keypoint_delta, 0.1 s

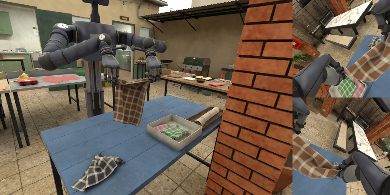R -152 173 735, 1 100 0, 50 -1 -87, 0, tips 15 38 125, 22 51 126, 4 47 125, -13 47 121, -28 49 110. L 34 175 817, 1 100 0, -30 1 95, 0, tips 15 -37 125, 22 -51 126, 6 -49 125, -13 -47 122, -28 -49 109. Base. Camera 529, 1 32 95, 100 -4 0

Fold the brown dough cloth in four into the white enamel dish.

R500500500t505541477i496476488m501488493r500500500l500500500 L500500500t506458477i497524488m498511494r500500500l500500500 B500500500
